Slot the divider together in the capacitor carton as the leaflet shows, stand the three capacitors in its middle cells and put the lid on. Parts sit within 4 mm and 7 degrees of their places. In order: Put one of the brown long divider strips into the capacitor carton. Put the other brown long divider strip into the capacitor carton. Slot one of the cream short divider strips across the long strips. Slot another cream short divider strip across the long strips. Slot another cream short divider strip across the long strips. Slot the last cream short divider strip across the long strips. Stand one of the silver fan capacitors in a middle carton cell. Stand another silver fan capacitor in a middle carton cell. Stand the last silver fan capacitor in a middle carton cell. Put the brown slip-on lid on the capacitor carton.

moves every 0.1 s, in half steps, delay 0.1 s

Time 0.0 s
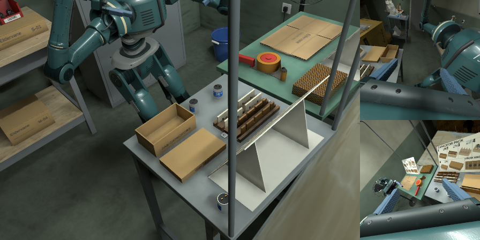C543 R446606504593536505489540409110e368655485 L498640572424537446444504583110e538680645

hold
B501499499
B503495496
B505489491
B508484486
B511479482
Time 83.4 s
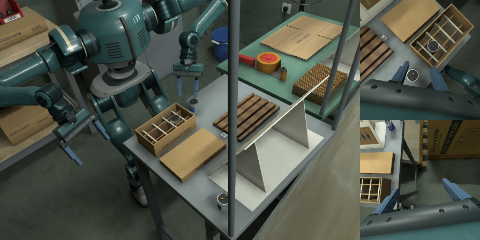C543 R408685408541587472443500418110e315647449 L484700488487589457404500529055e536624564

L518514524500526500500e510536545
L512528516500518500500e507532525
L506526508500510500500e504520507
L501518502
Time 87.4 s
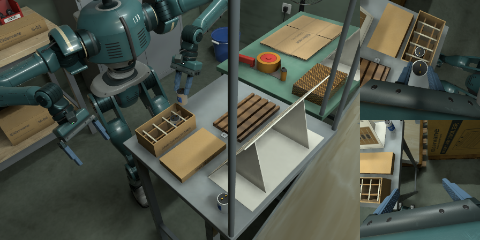C543 R408684408541587471443500418110e315647449 L476689480471590467424500565038e536625560

L435498423498532501500
L438500428498530499500e464508404
L452512444498524499500e467510426
L471524464498514499500
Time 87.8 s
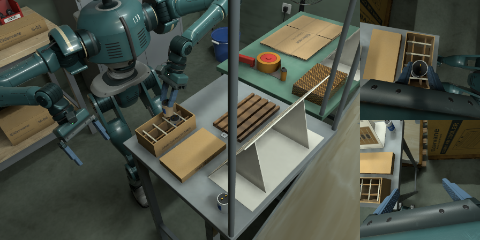C543 R408685408541587471443500418110e315647449 L462689464465590473440500580038e529626538

L488524484499506502500
L497516495
L500508500500500500500
L502504501
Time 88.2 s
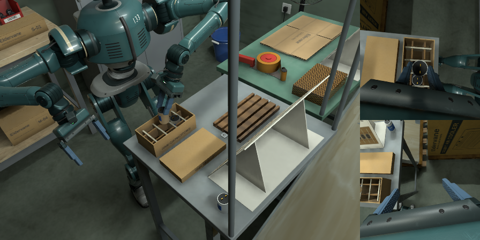C543 R408685408541587472443500418110e315647449 L459694461463589475444500583038e526628532

hold
hold
hold
L499508502
L499518504
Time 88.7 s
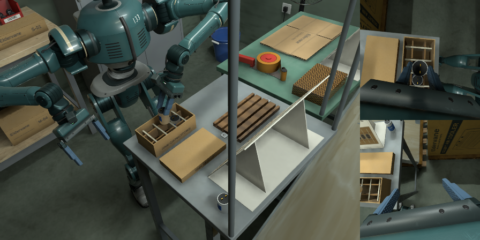C543 R408685408541587472443500418110e315647449 L460694461463590475444500583038e526629532

L499524502
L499526502
L500526500
L500526500
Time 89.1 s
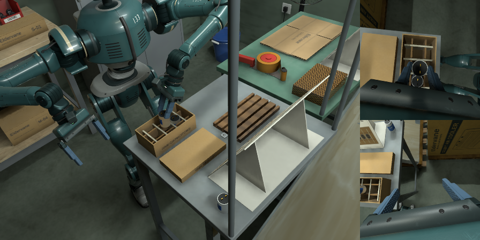C543 R408685408541587472443500418110e315647449 L459699462463590475444500583038e527631531

L500526500
L500528500
L500530500
L500532500
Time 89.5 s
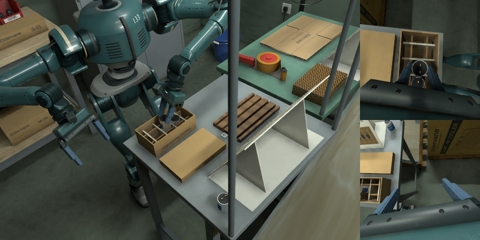C543 R408685408541587472443500418110e315647449 L459705462463590475444500583038e527634530

L500532500
L500530500
L500524500
L502516501
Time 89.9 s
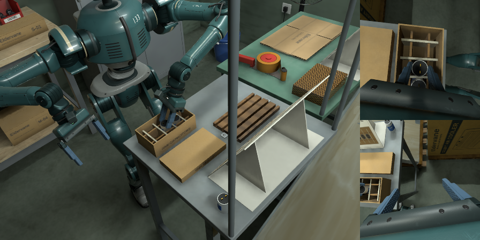C543 R408685408541587472443500418110e315647449 L459712462463590475444500583038e526637529

hold
hold
L500502500498500499511
hold
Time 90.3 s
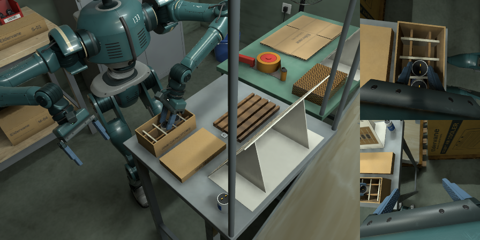C543 R408685408541587472443500418110e315647449 L460713462463589475444500583038e526638528

L500500500500500500500
hold
hold
hold
R515508484500498500460 L500478500
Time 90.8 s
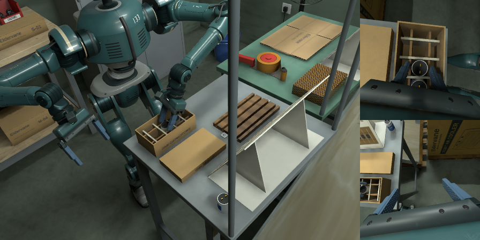C543 R408685408541587472443500418110e315647449 L460713462463589475444500583049e526638529

R531514465499494498460 L502454501500498500500e503470511
R544520450499490498460 L512438501500490500500e505458520
R547522445497488497460e544512465 L522440504500480500507e510460530
R552522444497486495464 L531456507498472501500e511464534
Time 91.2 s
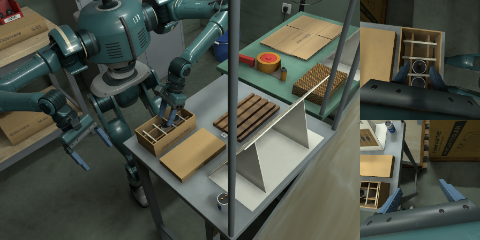C543 R413687402543586473447500416090e320650444 L461705462464589473441501581049e527633531

R550520444497486495500 L539476509498466501500
R550522444497488495500 L543488510499464502500
R550524442497488495500 L543490510500464500500
R552524442497488497500 L543488510498462499500
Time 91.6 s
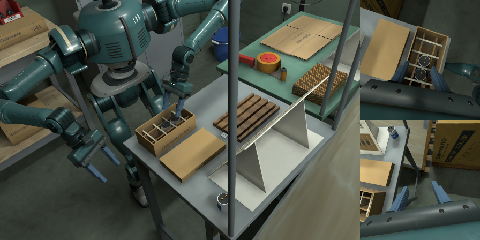C543 R424692390548584477455501411055e331653437 L468698464471589464424501565056e530627539

R550522442497488497500 L543488510498462501500
R550520444497488495500 L543488509498464501500
R550520444497488495500 L543490510500464500500
R552522442497488495500 L543490510500462500500
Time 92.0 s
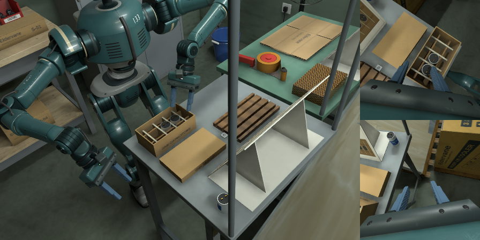C543 R434697378552583481464501407054e344657431 L478696466481588456409501542056e532623546

R550522444497488497500 L545488511498462499500e501482525
R544520450497490497500 L544490513498464499500
R535514460497492497500 L542488512499464502500
R521506477 L542488512499462502500
